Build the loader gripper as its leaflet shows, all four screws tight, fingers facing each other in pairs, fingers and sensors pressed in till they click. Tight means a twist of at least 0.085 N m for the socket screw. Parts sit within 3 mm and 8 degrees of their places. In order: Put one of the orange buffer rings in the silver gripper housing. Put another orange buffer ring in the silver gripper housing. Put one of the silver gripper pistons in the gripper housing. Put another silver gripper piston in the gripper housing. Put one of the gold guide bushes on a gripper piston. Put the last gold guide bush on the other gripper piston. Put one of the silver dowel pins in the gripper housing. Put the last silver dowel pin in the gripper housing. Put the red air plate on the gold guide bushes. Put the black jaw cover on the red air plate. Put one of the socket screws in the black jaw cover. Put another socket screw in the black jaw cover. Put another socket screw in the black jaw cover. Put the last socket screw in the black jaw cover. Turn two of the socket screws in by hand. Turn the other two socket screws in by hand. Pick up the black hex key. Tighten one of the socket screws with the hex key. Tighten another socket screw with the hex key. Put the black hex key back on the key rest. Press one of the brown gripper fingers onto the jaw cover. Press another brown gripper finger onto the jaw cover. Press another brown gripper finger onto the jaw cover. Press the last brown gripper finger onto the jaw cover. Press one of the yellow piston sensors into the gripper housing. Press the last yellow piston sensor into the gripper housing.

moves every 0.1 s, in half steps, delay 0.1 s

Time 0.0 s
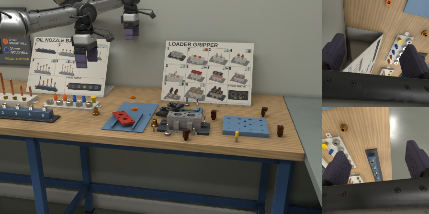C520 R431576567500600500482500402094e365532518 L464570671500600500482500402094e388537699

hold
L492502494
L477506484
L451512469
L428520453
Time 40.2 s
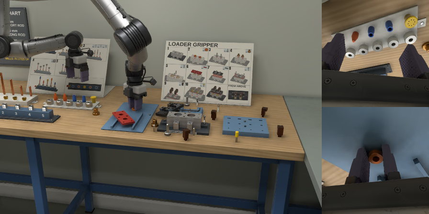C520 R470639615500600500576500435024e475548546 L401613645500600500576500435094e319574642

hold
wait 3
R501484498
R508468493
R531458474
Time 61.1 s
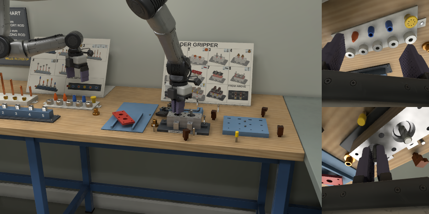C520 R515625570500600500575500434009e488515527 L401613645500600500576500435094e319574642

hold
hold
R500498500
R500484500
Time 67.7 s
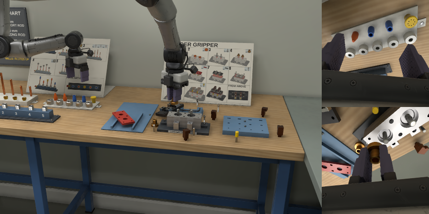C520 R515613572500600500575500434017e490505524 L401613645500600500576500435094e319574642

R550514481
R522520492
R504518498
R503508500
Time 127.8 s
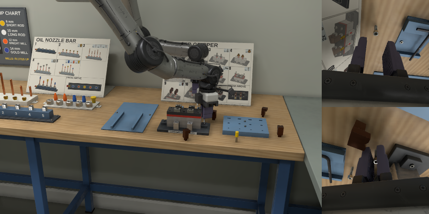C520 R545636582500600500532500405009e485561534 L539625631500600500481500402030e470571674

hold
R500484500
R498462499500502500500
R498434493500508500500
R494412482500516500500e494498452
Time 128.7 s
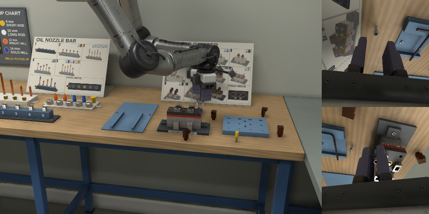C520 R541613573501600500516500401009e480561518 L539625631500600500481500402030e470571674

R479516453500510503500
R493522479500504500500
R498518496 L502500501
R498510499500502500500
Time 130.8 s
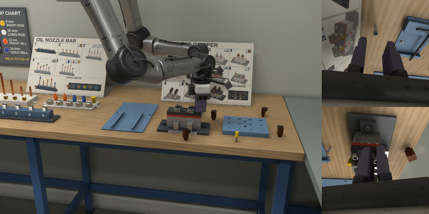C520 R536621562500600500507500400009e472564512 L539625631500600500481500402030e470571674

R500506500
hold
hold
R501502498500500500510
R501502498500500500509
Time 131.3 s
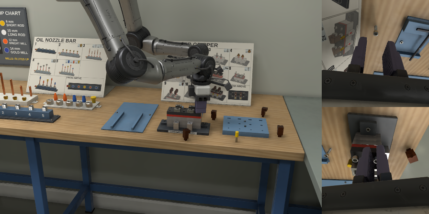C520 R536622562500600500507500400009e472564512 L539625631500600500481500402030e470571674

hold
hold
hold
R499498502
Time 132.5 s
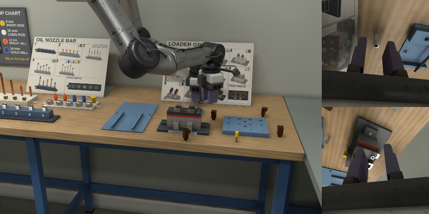C520 R546611563501600500545500411030e484557510 L538635631500600500481500402030e470572672

R509522502500488500500
hold
hold
hold
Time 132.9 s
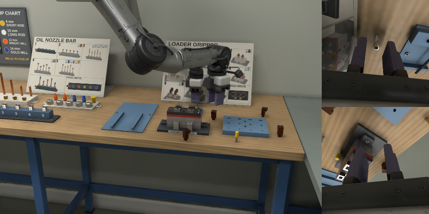C520 R550614563500600499557499418030e487555513 L538636631500600500481500402030e470572672

L500500500498500499470
hold
hold
hold
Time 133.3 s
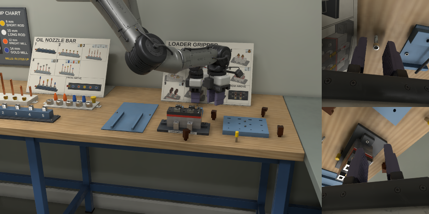C520 R550613563500600499557499418030e487555512 L538636631500600500481500402026e469572672

hold
hold
hold
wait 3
L498484499
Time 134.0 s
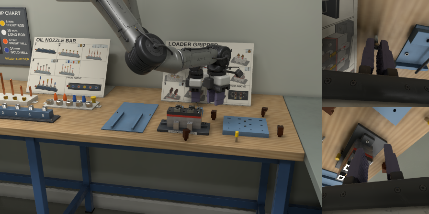C520 R550613563500600499557499418030e487555512 L538636631500600500481500402009e469572672

L495466491
L482454465
L465448434
L449450409
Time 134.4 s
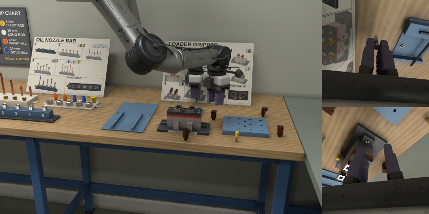C520 R550613564500600499557499418030e487555512 L536629628501600500481500402009e468572672

L441456397502500501500
L438462392
L439464390
L439464390
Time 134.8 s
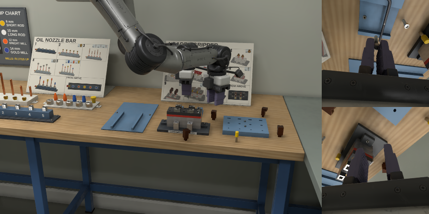C520 R550613563500600499557499418030e487555512 L524619606500600500481500402009e463574660

L439468393
L444480403
L454492420
L472506452
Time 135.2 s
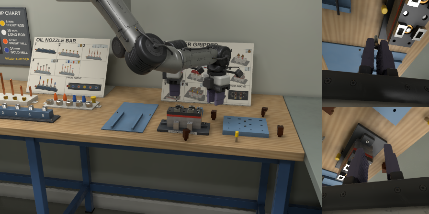C520 R550613563500600499557499418030e487555513 L511613583500600500481500402009e458575644

L486518479
L497516495
L500508497
hold
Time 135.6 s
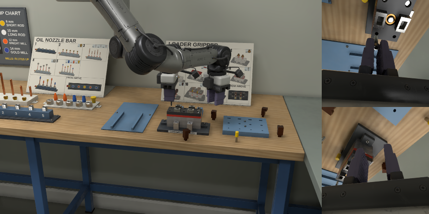C520 R550613563500600499557499418030e487555512 L507615576500600500481500402009e456574640

hold
hold
hold
L500504500
L500508500
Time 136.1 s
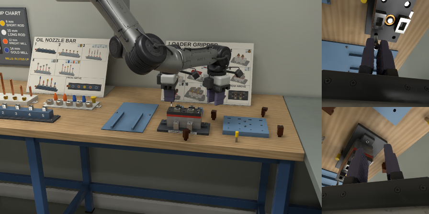C520 R550613563500600499557499418030e487555512 L507615576500600500481500402009e456574640

L499510502
L499510502
L500510500
L500510500
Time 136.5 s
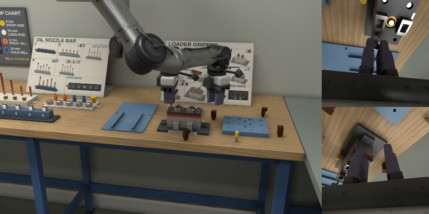C520 R550613563500600499557499418030e487555512 L507618576500600500481500402009e456574640

L500510500
L500510500
L500512500
L500512500
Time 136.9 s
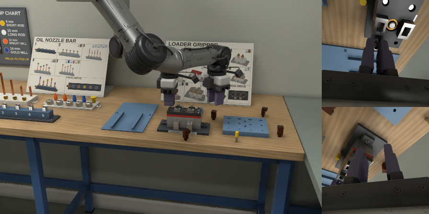C520 R550613563500600499557499418030e487555512 L507620576500600500481500402009e456574640

L500510500
L500508500
L500504500
hold
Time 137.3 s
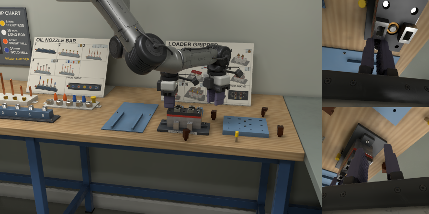C520 R550613563500600499557499418030e487555512 L507622576500600500481500402009e456574640

hold
L500500500500500500510
L500500500500500500509
hold
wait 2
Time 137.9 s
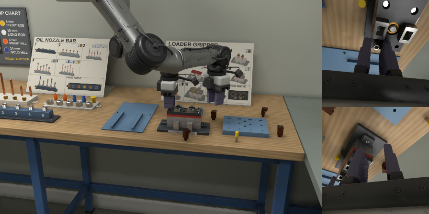C520 R550613563500600499557499418030e487555512 L507622576500600500481500402019e456574640

hold
L500492500
L500478500
R495502506 L499464520500500500508e501504521
R486504517500504500500 L497458552
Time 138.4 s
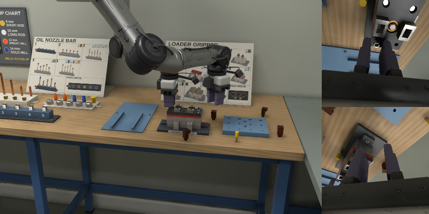C520 R550613563500600499557499418030e487555512 L507620576500600500481500402018e456574640

R466506540502514501500 L496460589
R446510562502524501500 L493468612
R431514578500534500500e465530538 L493478622
R419518589500542500500 L495486626
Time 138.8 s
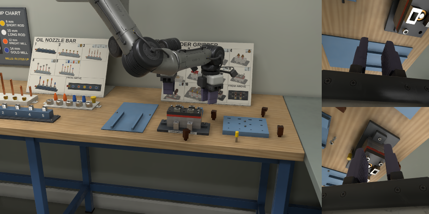C520 R543615571500600500548500412030e483559516 L506611593500600500481500402026e452575654

R422524586500542500500 L497494617
R433532575500534500500 L496506599
R456534549500522500500 L496516566
R480532522500510500500 L500524533
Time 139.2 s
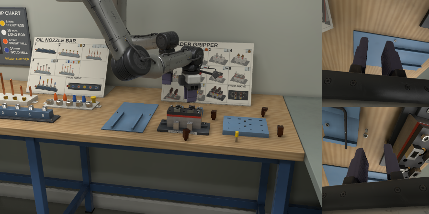C520 R527620590500600500521500402030e474566528 L505610618500600500481500402026e446572674

R493524505500504500500 L500522510
hold
hold
hold
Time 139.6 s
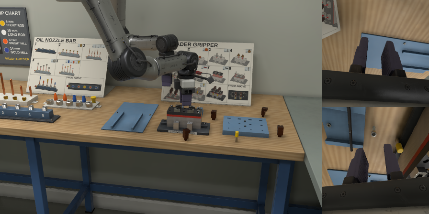C520 R524625593500600500515500401030e471568531 L505613622500600500481500402026e445571678

hold
hold
R507512501
R513526500
R513536500 L502500501
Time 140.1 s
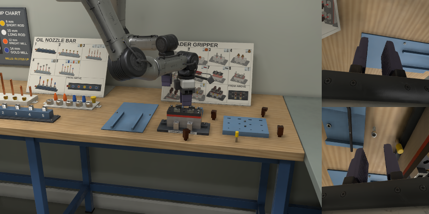C520 R524626593500600500516500401030e471567532 L505613622500600500481500402026e445571678

R509542502
R504536501
R502522501 L500500500
R498510499
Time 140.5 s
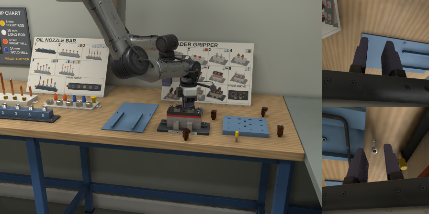C520 R526634593500600500516500401030e473567535 L505613623500600500481500402026e445571678

hold
hold
hold
R500500500500500500470
hold
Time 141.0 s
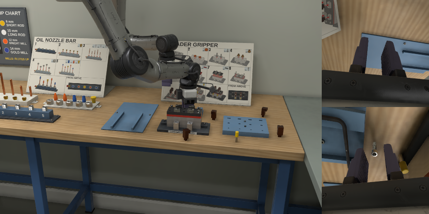C520 R526636593500600500516500401030e472567536 L505613622500600500481500402026e445571678

hold
hold
hold
hold
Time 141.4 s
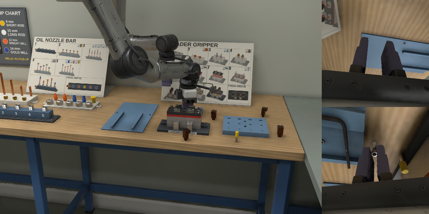C520 R526636593500600500516500401009e472567536 L505613622500600500481500402026e445571678

hold
hold
R500486500
R500466500
R497438495500502500500
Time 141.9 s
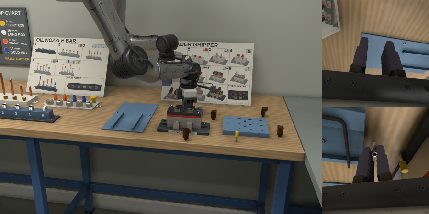C520 R526634593500600500516500401009e472567535 L505613622500600500481500402026e445571678

R491416485500504500500e498500460
R473408466500504500500e488502444
R457414445500506500500e471504431
R437444425499508502500
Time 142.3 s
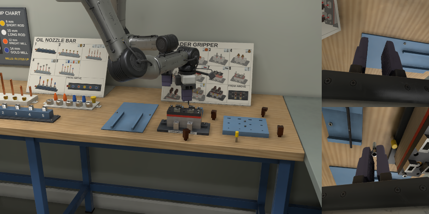C520 R524617589501600501513500401009e471568527 L505613622500600500481500402026e445571678

R429476413499508502500
R432502418
R445518434499504502500
R470524461
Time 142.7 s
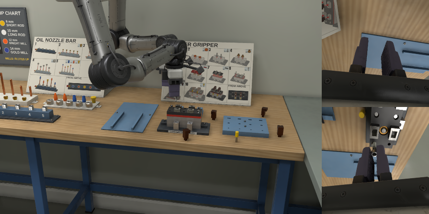C520 R509610572500600500509500400009e458568509 L505613622500600500481500402026e445571678

R488524486
R497516498
R498508499
hold
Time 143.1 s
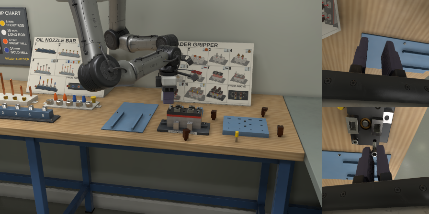C520 R505615567500600500507500400009e453568504 L505613622500600500481500402026e445571678

hold
hold
R499502502
R499506502
R500510503
